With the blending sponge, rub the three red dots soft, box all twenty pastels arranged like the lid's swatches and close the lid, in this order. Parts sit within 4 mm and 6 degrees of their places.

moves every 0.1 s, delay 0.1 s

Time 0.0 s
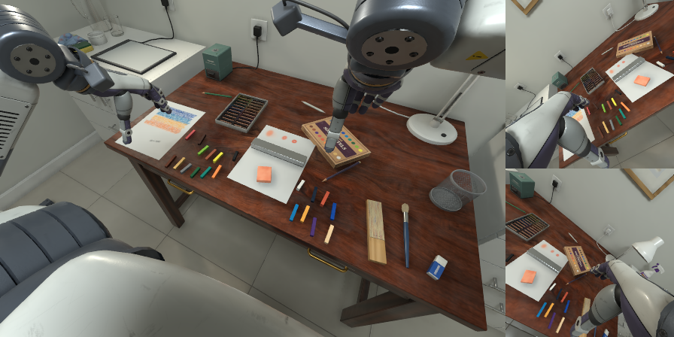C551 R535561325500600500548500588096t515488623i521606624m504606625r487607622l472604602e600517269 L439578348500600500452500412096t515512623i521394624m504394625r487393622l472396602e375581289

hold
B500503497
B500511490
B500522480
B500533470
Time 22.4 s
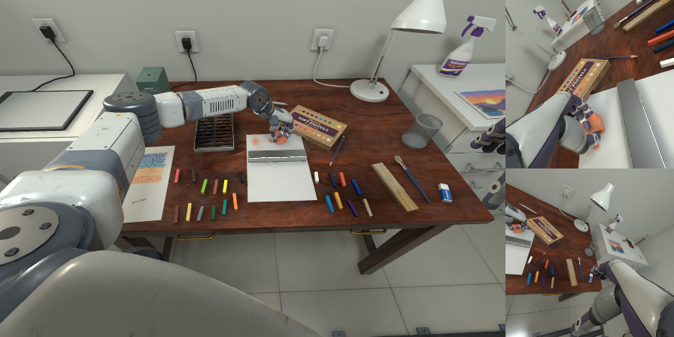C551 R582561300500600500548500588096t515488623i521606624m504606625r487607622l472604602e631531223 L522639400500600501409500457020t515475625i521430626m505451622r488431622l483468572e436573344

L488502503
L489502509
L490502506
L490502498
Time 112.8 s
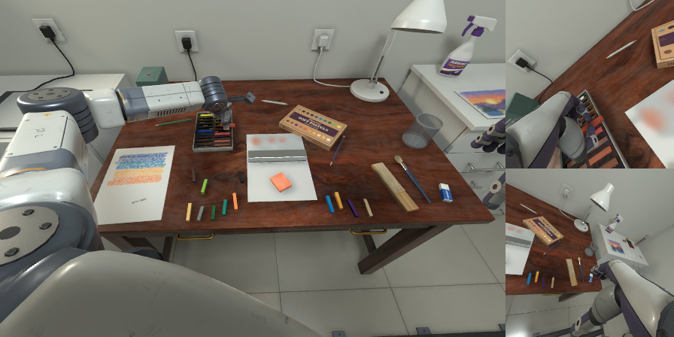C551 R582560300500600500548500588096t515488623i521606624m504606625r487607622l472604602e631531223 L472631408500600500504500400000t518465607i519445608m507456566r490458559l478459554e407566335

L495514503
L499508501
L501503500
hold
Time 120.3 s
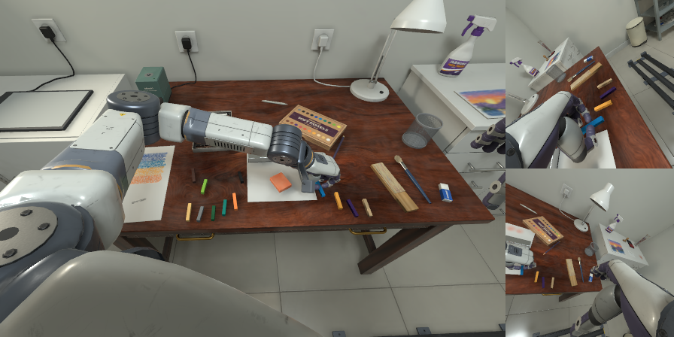C551 R582561300500600500548500588096t515488623i521606624m504606625r487607622l472604602e631531223 L543630341509600502404510475000t517465606i519445608m507456568r490460561l479460555e436573345

L439500549498473502500
L440501548499473502500
L440501548499473502500
L440500548499473501500
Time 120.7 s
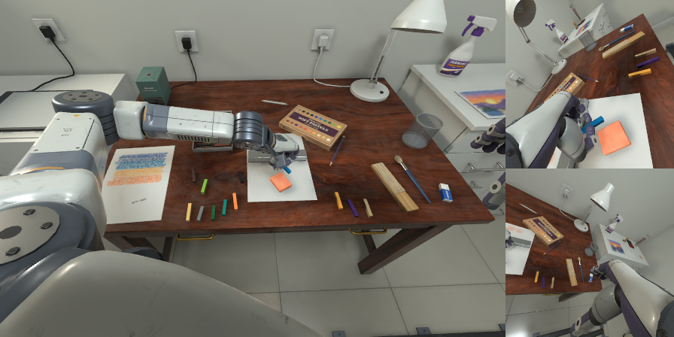C551 R582561300500600500548500588096t515488623i521606624m504606625r487607622l472604602e631531223 L519630361507600503420507441000t517465606i519445608m507456567r490459559l478459553e416569339

L440500548498473501500e471489485
L440500548498473502500e476488487
L440499548499473502500e480490488
L439500548499472502500e483493489
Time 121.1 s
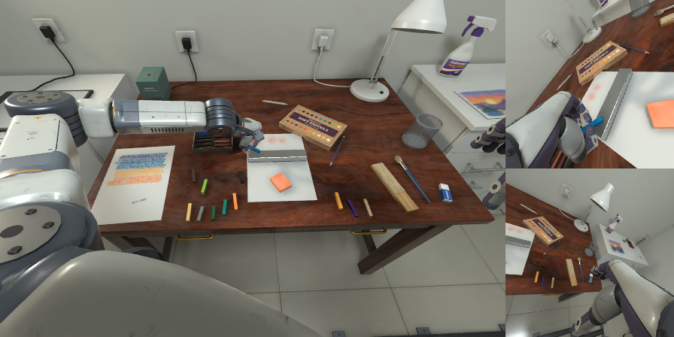C551 R582561300500600500548500588096t515488623i521606624m504606625r487607622l472604602e631531223 L494630380504600502447504415000t517465606i519445608m507456567r490459559l478459553e403565333

L440500548499473502500
L441500548499473502500
L442500547499474501500
L446503544499476501500
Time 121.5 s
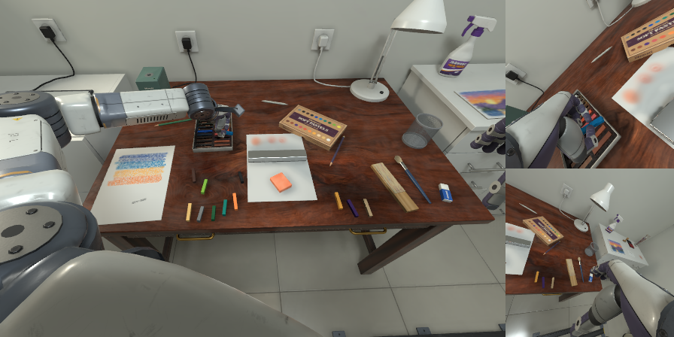C551 R582561300500600500548500588096t515488623i521606624m504606625r487607622l472604602e631531223 L470630400501600501483502402000t517465606i519445608m507456567r490459559l478459553e398563329

L453507537499479501500
L466513527499484501500e507503505
L479518517500490501500e507503505
L491517508
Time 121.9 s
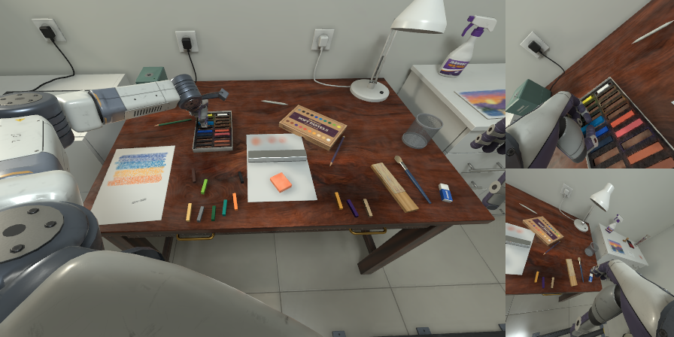C551 R582561300500600500548500588096t515488623i521606624m504606625r487607622l472604602e631531223 L453633413501600500509500400000t517465606i519445608m507456567r490459559l478459553e398564330

L497511502
L500505500
hold
hold
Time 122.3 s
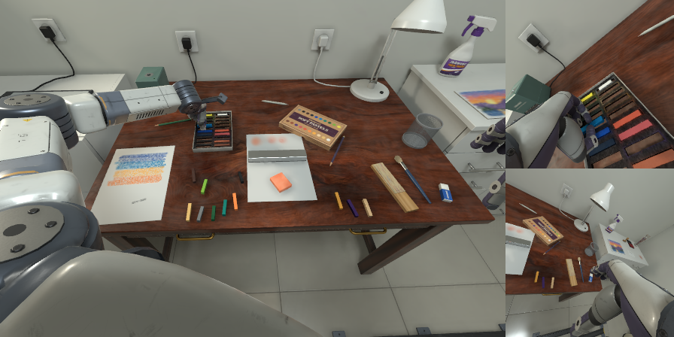C551 R582561300500600500548500588096t515488623i521606624m504606625r487607622l472604602e631531223 L451637414500600500511500401000t517465606i519445608m507456567r490459559l478459553e400565330

hold
L500503501500501500500
L500506502500502500500
L500507502
L500505501
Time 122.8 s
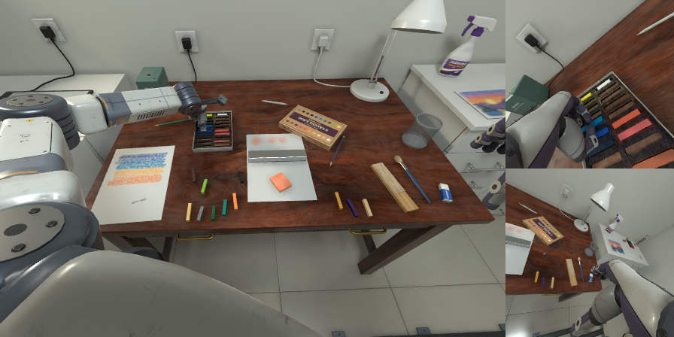C551 R582561300500600500548500588096t515488623i521606624m504606625r487607622l472604602e631531223 L451639415500600500510500400000t517465606i519445608m507456567r490459559l478459553e400566331

L501503500
L501502498
L501501499
L500501501
